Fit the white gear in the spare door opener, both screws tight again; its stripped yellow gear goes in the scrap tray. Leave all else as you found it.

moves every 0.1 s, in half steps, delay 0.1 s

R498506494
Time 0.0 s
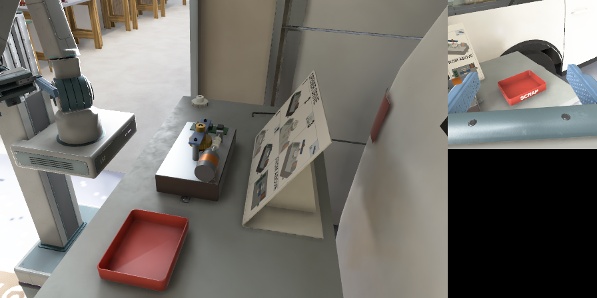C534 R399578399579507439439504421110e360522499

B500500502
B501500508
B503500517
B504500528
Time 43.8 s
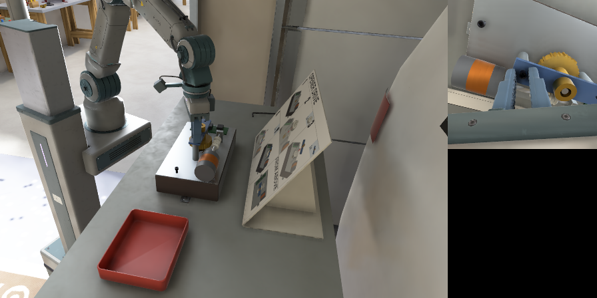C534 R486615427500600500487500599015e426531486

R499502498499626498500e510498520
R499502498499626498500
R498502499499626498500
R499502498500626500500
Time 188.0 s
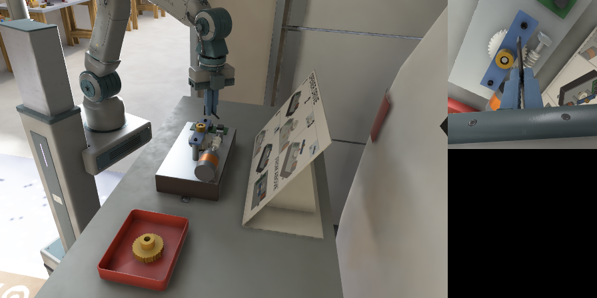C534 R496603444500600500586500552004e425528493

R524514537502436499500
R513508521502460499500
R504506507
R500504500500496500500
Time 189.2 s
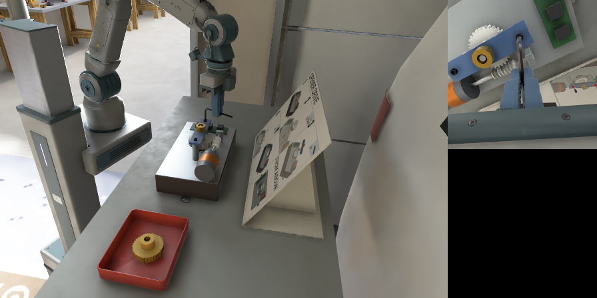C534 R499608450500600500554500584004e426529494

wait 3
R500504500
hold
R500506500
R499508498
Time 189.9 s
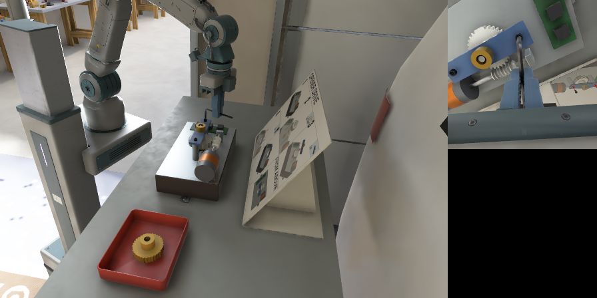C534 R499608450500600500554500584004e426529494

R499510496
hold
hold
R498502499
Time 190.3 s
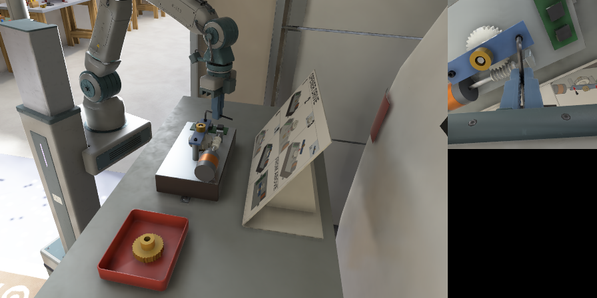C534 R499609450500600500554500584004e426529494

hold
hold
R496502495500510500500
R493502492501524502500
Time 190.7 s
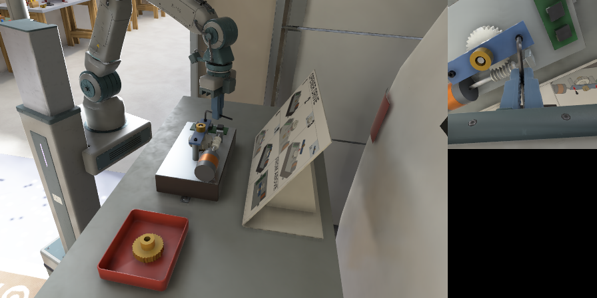C534 R499609450500600500555500584004e426529494

R490502488501538502500
R487502485500548500500e499498504
R483502486500554500500
R481502487500554500500
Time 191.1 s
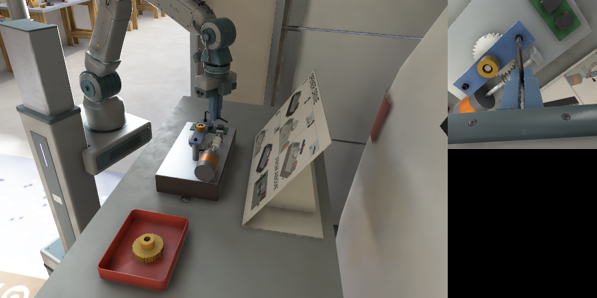C534 R497609447500600500576500565004e426529494

R482502489500554500500
R481502491500554500500
R479502494500556500500
R479502494501556502500
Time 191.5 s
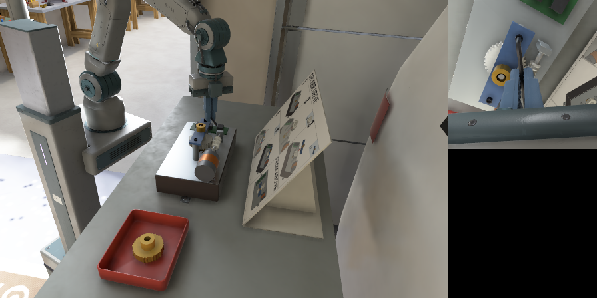C534 R494609445500600500595500531004e425528495

R478502496501556502500
R479502498500556500500
R477502501500556500500
R478502502500556500500
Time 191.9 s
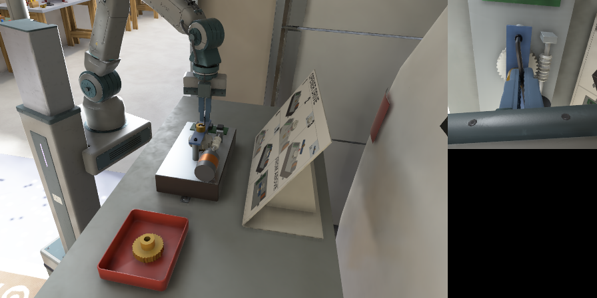C534 R490609445500600500600500493004e423527496

R476502505502556501500
R477502507502556501500
R476502511501558502500
R477502513501558502500
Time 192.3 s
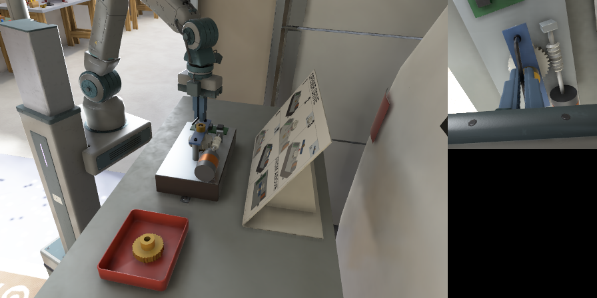C534 R487609446500600500590500456005e421526498

R477502515502556501500
R478502517502556501500
R479502519502558501500
R480502523502558501500
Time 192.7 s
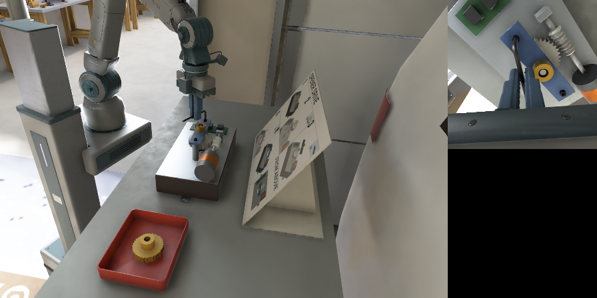C534 R484609448500600499566499425006e419525501

R482502524502556501500
R483502526502556501500
R485502527502556501500
R488502529504554501500
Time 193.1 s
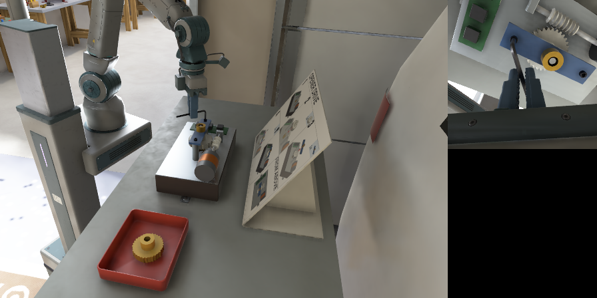C534 R482609450501600498532498405008e416524503

R491502526505534503500
R492502521505514503500
hold
hold
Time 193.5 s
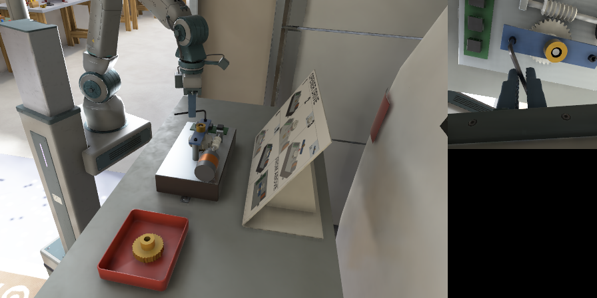C534 R481609452501600498513498401009e415523504

R496502514505494503500
R495502510505484503500
R497502505504474501500e499500496
R499502498504466501500
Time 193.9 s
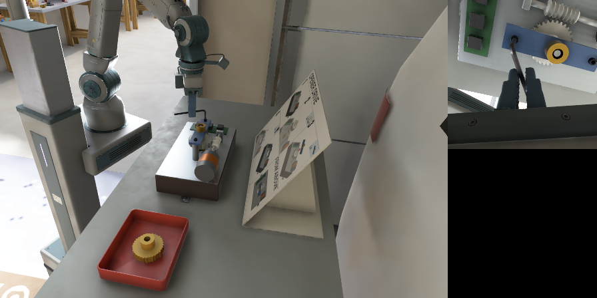C534 R481609452500600499521499402007e415523504

R500502494502462501500
R503502491502464501500
R503502491502476499500
R502500493
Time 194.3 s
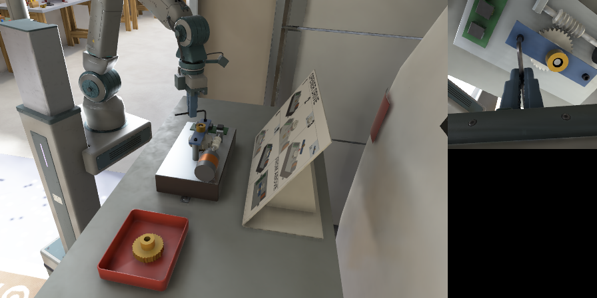C534 R481609451500600500544500410004e416524503

R499496496
R499494498
R499490498
R499488498
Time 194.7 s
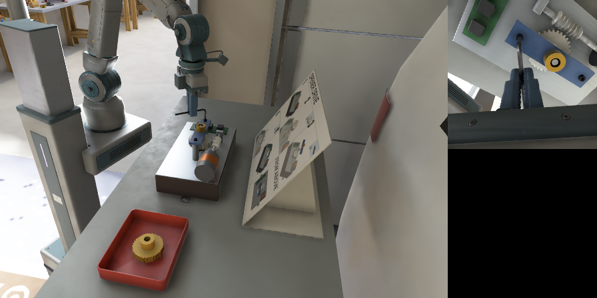C534 R481608450500600500546500411004e416524502

hold
R499498498
hold
hold
R502486499500498500500
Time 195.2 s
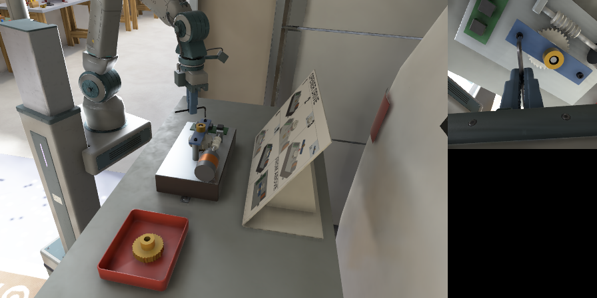C534 R481606450500600500546500411004e415523502

R508474506501490502500
R526486530501466504500
R546512555500440508500
R559528570501422510500
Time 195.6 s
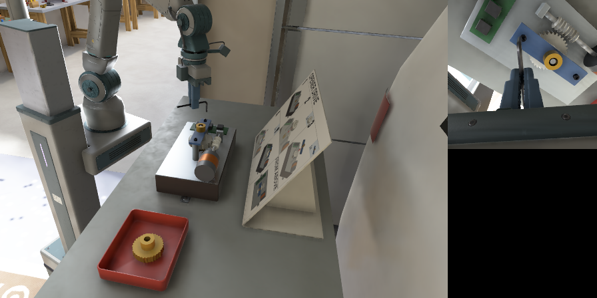C534 R484603453499600500555501416004e415523503

R562534575501416510500
R562534575505416509500
R563534577505416509500
R563534577507416510500
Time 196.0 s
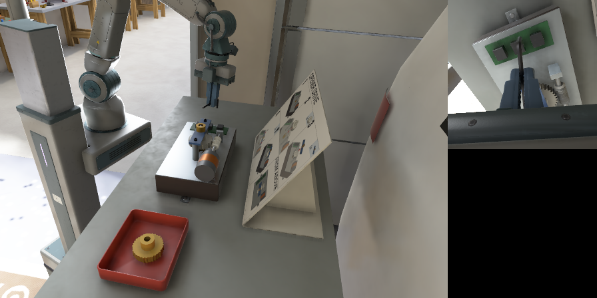C534 R496609469492600498592507460004e423526505

R563534577507416510500e561528507
R562534575510416512500
R564534575510416512500
R563534577512416511500
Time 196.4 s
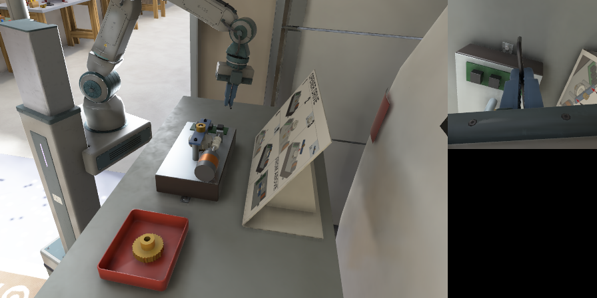C534 R509615485486599496597515520004e434531506

R563534577514418512500
R562534575514418512500
R563534577515418514500
R563534577517418514500
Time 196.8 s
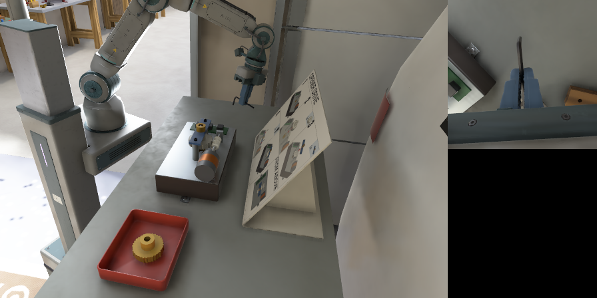C534 R522622502479598495567518572004e448539508

R563534577519418513500
R563534577520418513500
R560534576521420515500
R551542564519432513500
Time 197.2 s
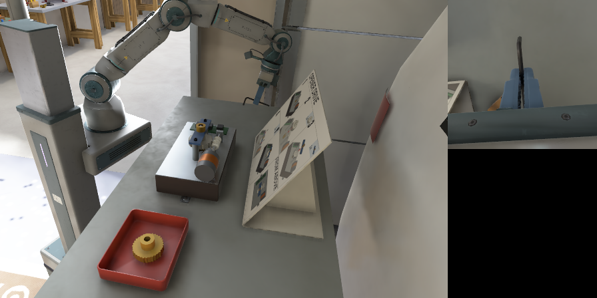C534 R535628519473596493513511599004e463553512

R537550547514448511500
R519550528508470506500
R505544509504488501500
R498526499
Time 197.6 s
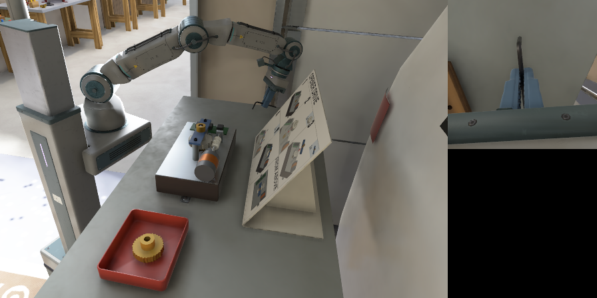C534 R544638530468595491474500597004e474570517

hold
hold
hold
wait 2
R495500497
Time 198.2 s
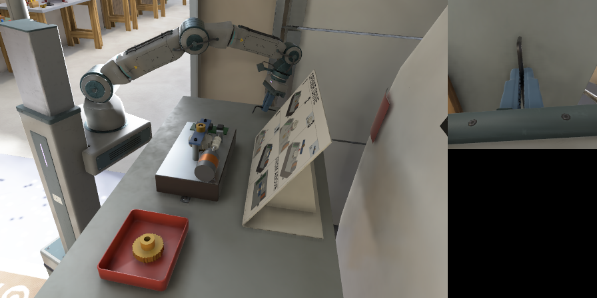C534 R544641530469595492473499596004e474570517

hold
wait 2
R496502499
R496506499
R498510499
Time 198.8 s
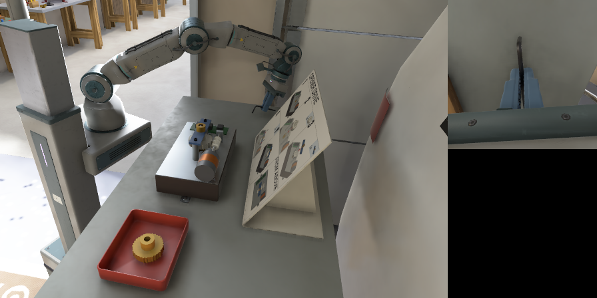C534 R544641530469595492473499596004e474570516

R497512497
R497512497
R497510497
R498510499
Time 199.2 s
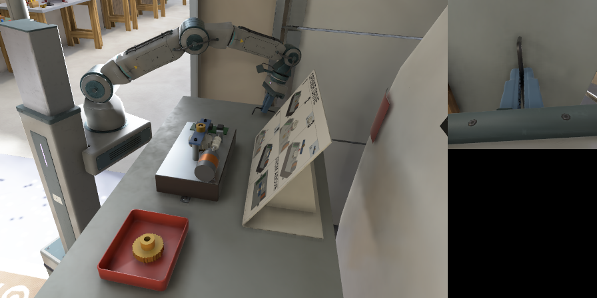C534 R544642530469595492473499596004e474570516

R498512499
R496512499
R496502499
hold
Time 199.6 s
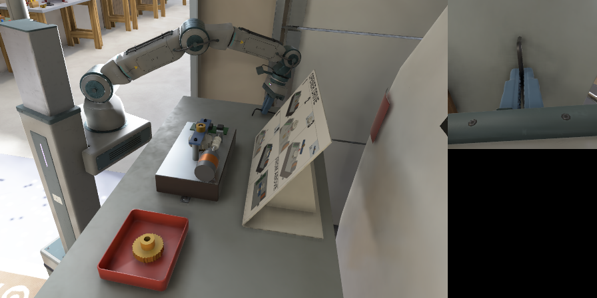C534 R544644530469595492473500596004e475571517

hold
R497502497
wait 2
R497502503498518501510
R495504510498536501508
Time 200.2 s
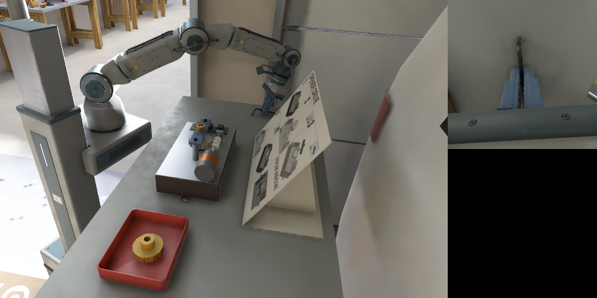C534 R544644530469595492473499596004e475570517

R494504514500544500500
R494502514499540498507
R495494510499528498500
R496482507500516500504
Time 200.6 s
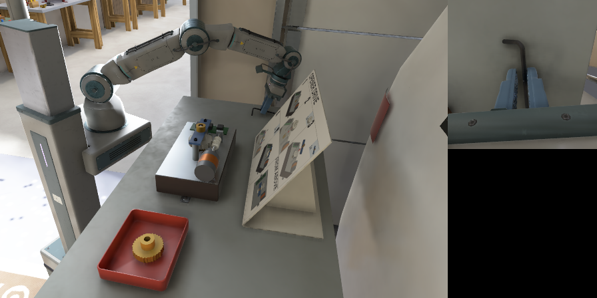C534 R543644532468595500500500600018e475570516

R496466501
R494454500501502498506
R482446497500500487500
R469440495501500477507
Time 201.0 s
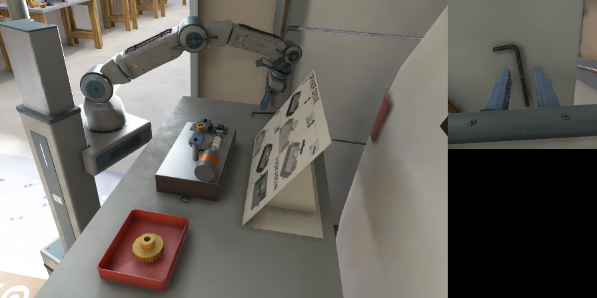C534 R543638534468595502507500600028e473568516

R458438492501500468500
R453442491501502462507
R452444492501502462500
R450442492503500461507
